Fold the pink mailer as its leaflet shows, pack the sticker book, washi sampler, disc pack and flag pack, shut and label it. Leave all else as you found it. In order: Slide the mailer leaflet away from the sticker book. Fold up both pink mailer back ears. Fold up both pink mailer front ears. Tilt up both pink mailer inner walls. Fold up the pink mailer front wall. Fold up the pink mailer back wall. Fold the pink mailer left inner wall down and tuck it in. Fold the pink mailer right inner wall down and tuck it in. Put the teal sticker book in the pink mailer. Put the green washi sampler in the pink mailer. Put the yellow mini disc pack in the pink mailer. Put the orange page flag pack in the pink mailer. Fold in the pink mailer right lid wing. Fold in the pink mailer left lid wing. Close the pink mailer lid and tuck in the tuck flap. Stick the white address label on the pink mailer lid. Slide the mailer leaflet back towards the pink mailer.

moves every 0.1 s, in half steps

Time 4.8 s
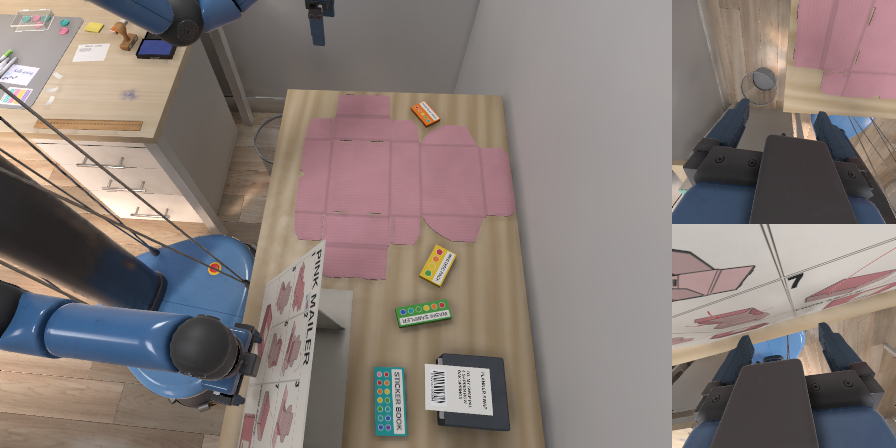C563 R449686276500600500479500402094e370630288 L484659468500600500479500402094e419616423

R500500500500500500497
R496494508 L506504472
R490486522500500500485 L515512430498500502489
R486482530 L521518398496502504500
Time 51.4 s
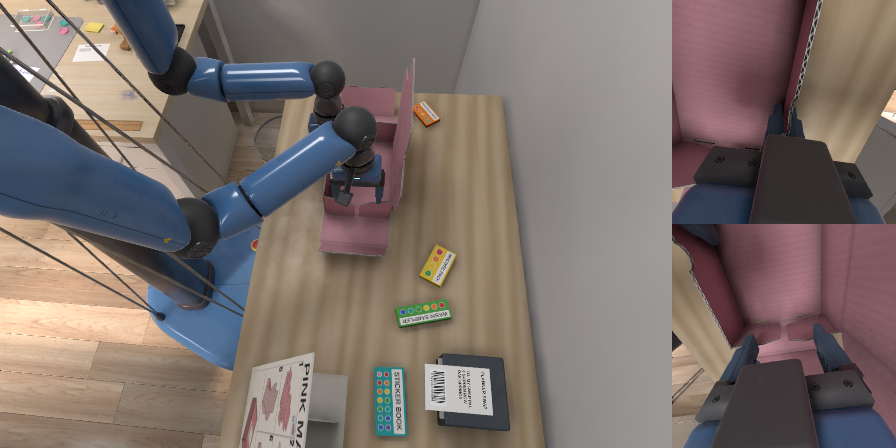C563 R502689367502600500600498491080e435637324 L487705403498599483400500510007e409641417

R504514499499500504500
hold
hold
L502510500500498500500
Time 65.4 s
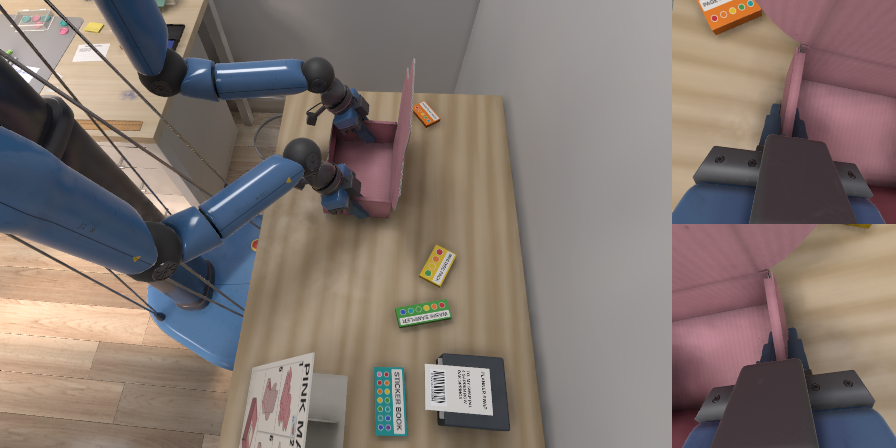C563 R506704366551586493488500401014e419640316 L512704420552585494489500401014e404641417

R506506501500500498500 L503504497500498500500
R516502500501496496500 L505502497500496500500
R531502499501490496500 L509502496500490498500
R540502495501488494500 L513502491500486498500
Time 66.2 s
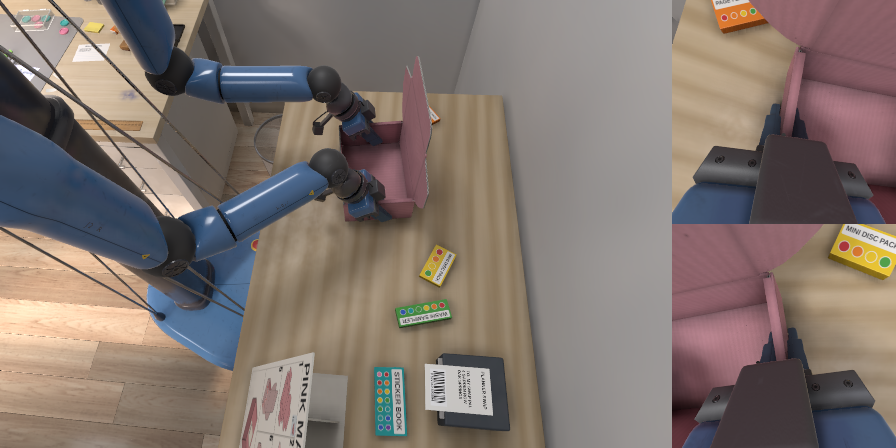C563 R520704363551586503506500400014e424640317 L516703418552585504507501400014e407641417

R548502497501484496500 L513504489500482500500
R542502498501486496500 L513502489500486498500
R533502500503490497520 L511502490500488498520
R520504501503494497500 L506504493
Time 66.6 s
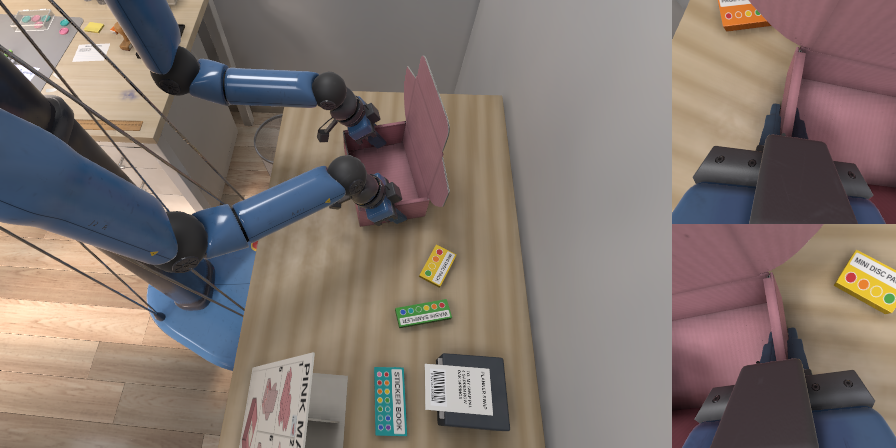C563 R527704362551586508516500401016e429639319 L518703416551586509517501401014e410641417

R510506502
L503504497
L502506499
hold
hold
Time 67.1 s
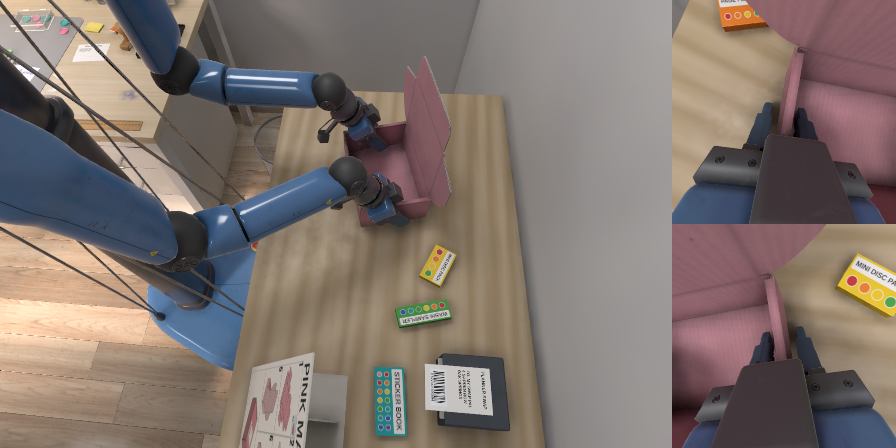C563 R528703363551585509516501401034e429639319 L518703416551585509516501401034e410641417

hold
hold
R482468498499500504500 L490486498500498502500
R461428493497500512500 L479462495499500506500
R456410494497500512500 L470442495498500508500
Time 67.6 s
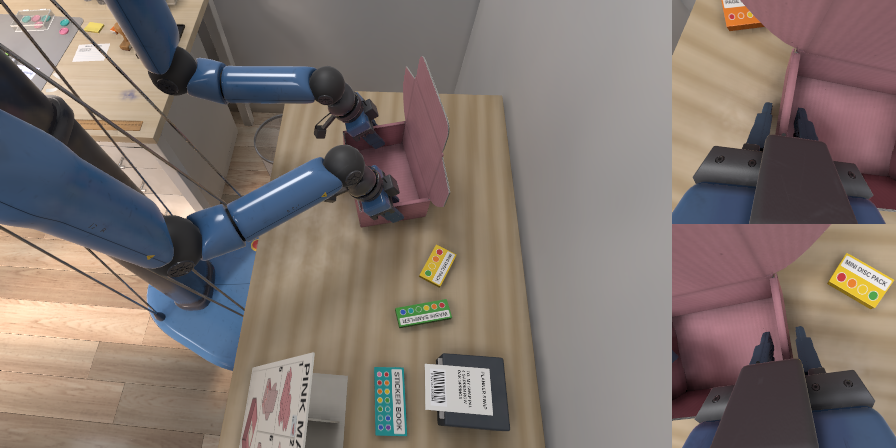C563 R522694361546589508516500401034e426640317 L515698416548587509517501401034e408641417

R457418490497502512500 L466436494498500510500
R473444475500512510500 L470442495498500510500
R490472456502524511508 L476452496498500508500
R500486424502542511500 L484468498499502506500
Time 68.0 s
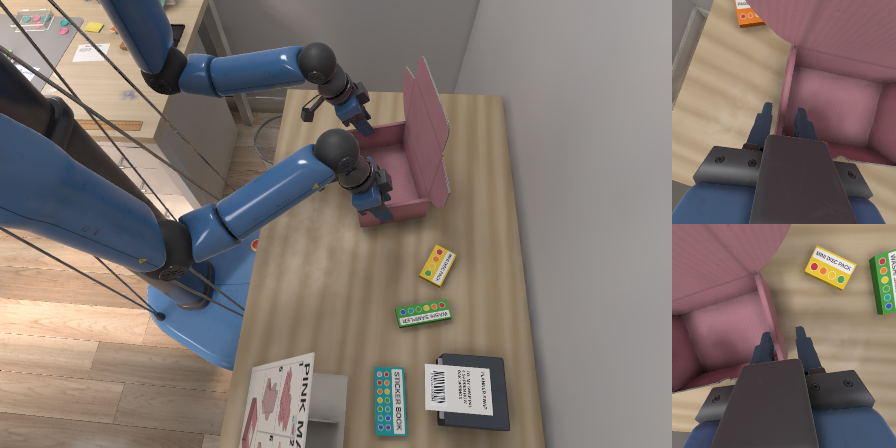C563 R517683354539592502503501400034e424640316 L509686415543590507516500401034e405641418

R501490393501558513520 L489478504499502506500
R499492374501566513500 L490478514501504506500
R500492370500570508528 L491474522501506506500
R499494368499572506500 L488466534498510508500
